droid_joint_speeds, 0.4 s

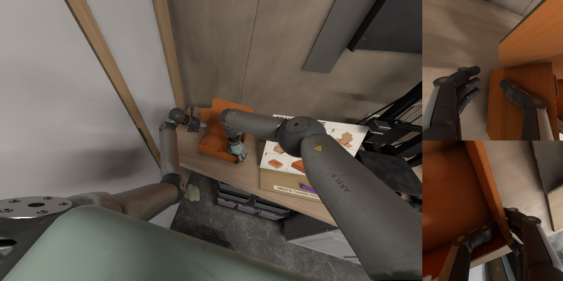R joints 85 -14 -125 47 -71 12 -96, 588 -2 41, 3 -20 -98, -35 -92 18, 1, tips 0 4 136, 23 17 147, 0 22 147, -23 7 143. L joints 31 -8 33 79 -49 -76 111, 713 242 101, 55 -31 -78, -9 -94 32, 35, tips 0 22 143, 23 -31 147, 0 -31 147, -23 -31 146. Torso joints 921. Base. Camera 126 24 718, 62 17 -77, 26 -97 0

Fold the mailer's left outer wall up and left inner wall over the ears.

[0.00, 0.00, 0.00, 0.00, 0.00, 0.00, 0.00, 1.00, 0.000, 0.000, 0.000, 0.000, 0.000, 0.000, 0.000, 0.000, 0.000, 0.000, 0.000, 0.000, -0.26, 0.24, -0.75, 0.19, 0.48, 0.22, -0.03, 0.61, 0.000, 0.011, 0.003, 0.000, 0.009, 0.000, 0.000, 0.009, 0.000, 0.000, 0.007, 0.000, 0.000, 0.000, 0.000, 0.000]
